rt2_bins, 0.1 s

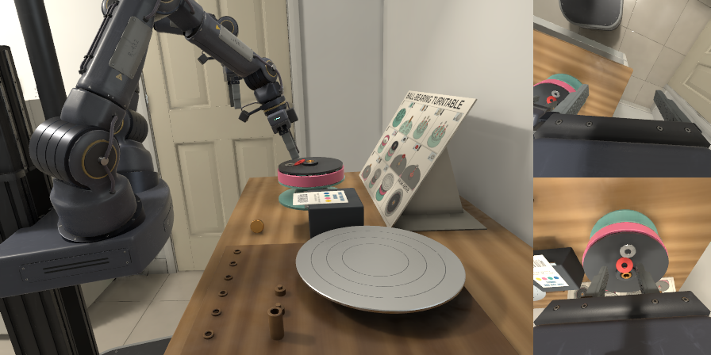R 522 23 137, 32 -10 -94, 29 96 0, 46. L 402 264 266, 0 0 -100, 0 100 0, 110. Base. Camera 282 -843 329, 17 95 -28, 98 -20 -8

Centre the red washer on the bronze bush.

0 128 128 127 128 127 128 148 128 128 128 128 128 128 0 128 128 128
